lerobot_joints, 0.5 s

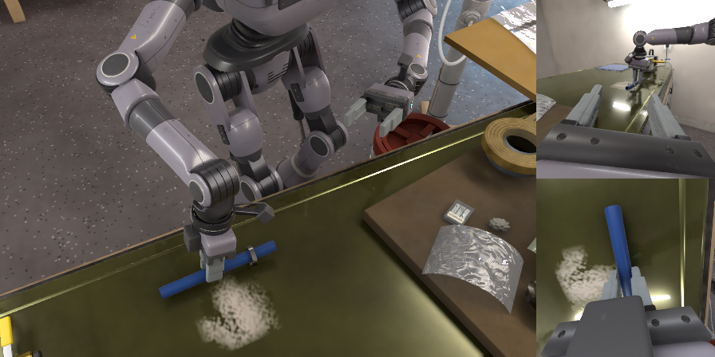R joints 50 63 -49 68 -117 86 -72, 464 -570 37, 3 -17 -99, -95 31 -8, 20. L joints 44 11 -68 78 -33 22 -114, 458 -154 130, 17 -98 7, -97 -18 -18, 70. Torso joints 350. Camera 853 -781 783, -49 44 -76, 67 74 0
{"right_j1.pos": 49.8, "right_j2.pos": 63.5, "right_j3.pos": -48.7, "right_j4.pos": 68.3, "right_j5.pos": -116.9, "right_j6.pos": 85.8, "right_j7.pos": -72.3, "right_grip.pos": 22, "left_j1.pos": 43.5, "left_j2.pos": 10.6, "left_j3.pos": -68.0, "left_j4.pos": 77.8, "left_j5.pos": -32.8, "left_j6.pos": 22.2, "left_j7.pos": -113.7, "left_grip.pos": 74, "t1.pos": 349.8}

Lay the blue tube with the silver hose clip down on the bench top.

{"right_j1.pos": 49.0, "right_j2.pos": 63.1, "right_j3.pos": -48.9, "right_j4.pos": 67.8, "right_j5.pos": -117.0, "right_j6.pos": 84.5, "right_j7.pos": -72.2, "right_grip.pos": 0, "left_j1.pos": 43.5, "left_j2.pos": 10.6, "left_j3.pos": -68.0, "left_j4.pos": 77.8, "left_j5.pos": -32.8, "left_j6.pos": 22.2, "left_j7.pos": -113.8, "left_grip.pos": 74, "t1.pos": 349.8}
